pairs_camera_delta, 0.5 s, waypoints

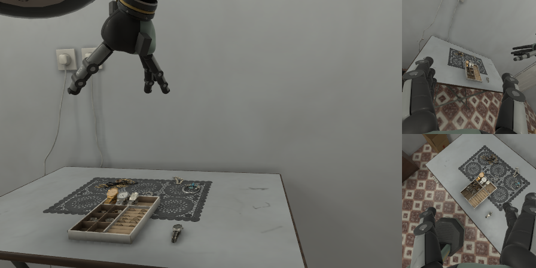R -164 -92 540, -39 73 56, 74 -11 66, 126, tips 0 -76 145, 23 100 131, 0 74 147, -23 100 131. L -535 -30 388, 42 5 91, 86 -35 -38, 126, tips 0 76 145, 23 -74 147, 0 -74 147, -23 -74 147. Camera 359, -3 -98 -19

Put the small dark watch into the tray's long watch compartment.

R: position x=+6 y=+15 z=+6 rotation rx=+0.4 ry=+3.1 rz=+0.4 grip=-13 thumb thumb_x=+0 thumb_y=+11 thumb_z=+0 index index_x=+0 index_y=+2 index_z=-2 middle middle_x=+0 middle_y=-11 middle_z=+0 ring ring_x=+0 ring_y=+2 ring_z=-2 | L: position x=+0 y=+0 z=+0 rotation rx=+0.1 ry=+0.0 rz=+0.0
